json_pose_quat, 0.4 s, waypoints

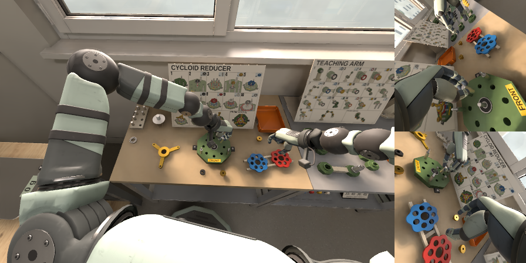R 453 -227 121, 0 1 -100, 71 71 1, 26, tips 13 12 105, 12 66 105, 5 36 62, -9 34 56. L 468 -22 89, -1 1 -100, -54 84 1, 4, tips 13 -32 104, 20 -49 105, 5 -47 105, -8 -36 47. Base. Head 12 56. Camera 124 13 636, 54 12 -83, 21 -98 0
{"right": {"position": [0.453, -0.227, 0.121], "rotation": [0.001, 0.382, 0.924, 0.003], "gripper": 0.026, "thumb": [0.013, 0.012, 0.105], "index": [0.012, 0.066, 0.105], "middle": [0.005, 0.036, 0.062], "ring": [-0.009, 0.034, 0.056]}, "left": {"position": [0.468, -0.022, 0.089], "rotation": [0.003, 0.282, -0.959, -0.004], "gripper": 0.004, "thumb": [0.013, -0.032, 0.104], "index": [0.020, -0.049, 0.105], "middle": [0.005, -0.047, 0.105], "ring": [-0.008, -0.036, 0.047]}, "base": [0.000, 0.000, 0.000], "head": [0.213, 0.981]}

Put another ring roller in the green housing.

{"right": {"position": [0.453, -0.226, 0.121], "gripper": 0.027, "thumb": [0.013, 0.011, 0.105], "index": [0.012, 0.065, 0.105], "ring": [-0.009, 0.034, 0.055]}, "left": {"position": [0.464, -0.041, 0.061], "rotation": [0.001, 0.279, -0.960, 0.000], "gripper": 0.000, "thumb": [0.014, -0.041, 0.101], "index": [0.019, -0.044, 0.103], "middle": [0.005, -0.043, 0.103], "ring": [-0.008, -0.035, 0.048]}}
